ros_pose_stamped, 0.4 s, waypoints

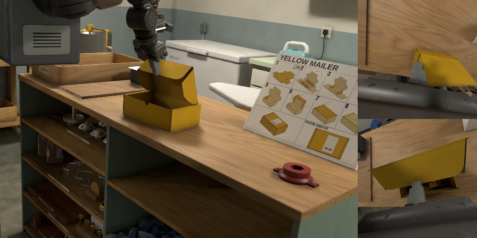R 482 -9 180, 47 22 -85, 19 -97 -15, 0. L 565 158 214, 3 -17 -99, 19 -97 17, 0. Base. Camera -338 -1216 454, 59 76 -29, 80 -59 8
right_pose: {position: {x: 0.4825, y: -0.0092, z: 0.1802}, orientation: {x: -0.960, y: -0.073, z: -0.253, w: 0.096}}
right_gripper: {position: 0.0000}
left_pose: {position: {x: 0.5654, y: 0.1575, z: 0.2135}, orientation: {x: 0.992, y: 0.095, z: 0.009, w: 0.086}}
left_gripper: {position: 0.0000}
base: {forward: 0.0000, left: 0.0000, turn_left: 0.000}

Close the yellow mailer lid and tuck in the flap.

right_pose: {position: {x: 0.4604, y: -0.0140, z: 0.1450}, orientation: {x: -0.958, y: -0.073, z: -0.259, w: 0.097}}
left_pose: {position: {x: 0.5721, y: 0.0604, z: 0.1836}, orientation: {x: 0.992, y: 0.096, z: 0.011, w: 0.086}}
base: {forward: 0.0001, left: 0.0000, turn_left: 0.000}
